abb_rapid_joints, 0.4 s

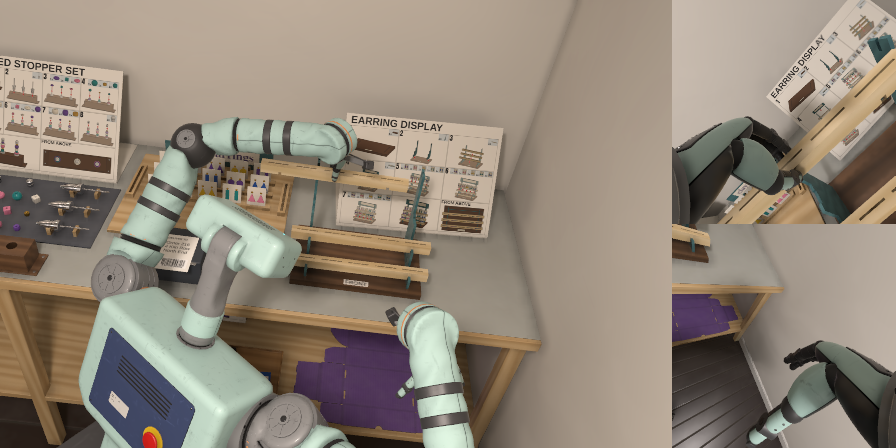R joints 134 121 -60 132 -126 147 -167, 358 -351 195, -23 13 -96, 84 -48 -26, 81, tips 13 -10 103, 18 89 104, 3 90 105. L joints 153 49 -96 77 128 -124 131, 648 117 262, 11 8 -99, -79 -59 -14, 18, tips 12 -24 104, 18 -54 105, 4 -54 105. Torso joints 61. Base. Camera -275 -558 1089, 62 44 -65, 65 -75 11
T_ROB_R: MoveAbsJ [133.9,120.6,-59.7,131.5,-125.8,147.4,-166.7], vmax, fine, tool0;
T_ROB_R: g_MoveTo 80.6;
T_ROB_R: Set_thumb [12.6,-10.4,103.3];
T_ROB_R: Set_index [17.8,89.0,104.3];
T_ROB_R: Set_middle [3.4,89.6,105.3];
T_ROB_L: MoveAbsJ [153.2,48.7,-96.1,76.9,127.5,-124.0,131.4], vmax, fine, tool0;
T_ROB_L: g_MoveTo 17.6;
T_ROB_L: Set_thumb [12.4,-23.9,104.3];
T_ROB_L: Set_index [17.8,-53.7,105.0];
T_ROB_L: Set_middle [3.9,-54.5,105.4];
Set_torso [60.5];
Set_base [0.0,0.0,0.0];

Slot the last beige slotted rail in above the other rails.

T_ROB_R: MoveAbsJ [134.0,120.6,-59.6,131.5,-125.7,147.5,-166.6], vmax, fine, tool0;
T_ROB_L: MoveAbsJ [144.4,38.7,-95.5,69.4,116.8,-115.6,130.6], vmax, fine, tool0;
T_ROB_L: g_MoveTo 2.9;
T_ROB_L: Set_thumb [13.5,-34.9,101.2];
T_ROB_L: Set_index [17.4,-47.7,103.3];
T_ROB_L: Set_middle [3.3,-50.9,104.1];
Set_base [-0.1,0.0,0.0];
